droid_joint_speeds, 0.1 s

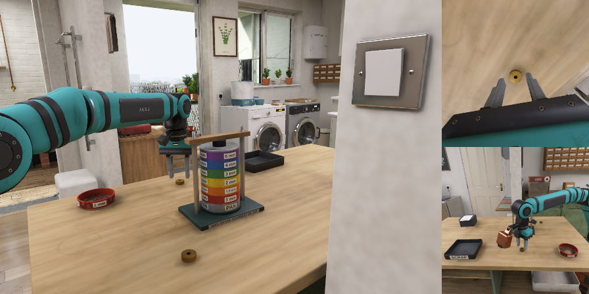R joints -13 35 59 0 86 -16, 967 213 36, 1 0 -100, -48 88 0, 44. Base. Camera 324 -435 342, 78 58 -23, 59 -81 -2

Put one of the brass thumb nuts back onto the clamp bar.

[0.00, 0.00, 0.07, 0.00, -0.07, 0.00, 0.60, 0.000, 0.000, 0.00]
